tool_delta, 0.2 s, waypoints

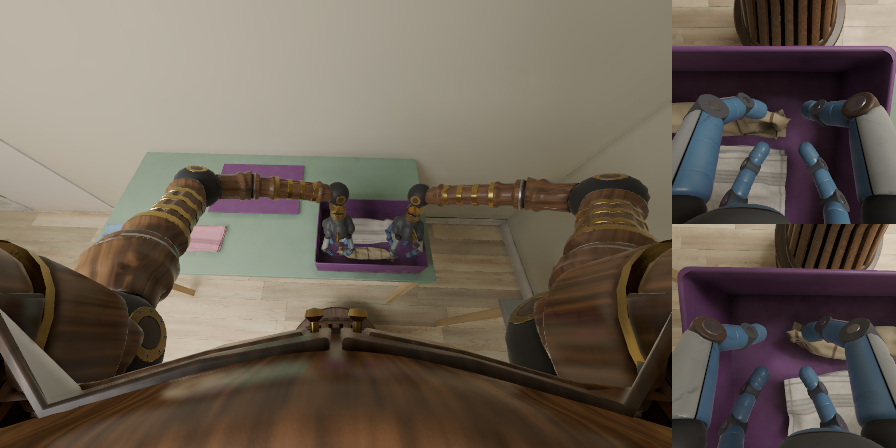R 279 910 358, -4 95 -32, -70 20 69, 66, tips 0 -43 179, 43 0 179, 0 43 179, -43 0 179. L 12 910 366, 3 95 -32, -73 -20 -65, 64, tips 0 42 178, 42 0 178, 0 -42 178, -42 0 178. Base. Head 0 62. Camera 1785, 0 89 46, 100 0 0

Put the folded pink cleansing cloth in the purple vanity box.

R501505457494495500498t500500500i499500500m500499500r501500500 L501496457503497500499t500500500i500500501m500500501r499500501 B500500500 E501500
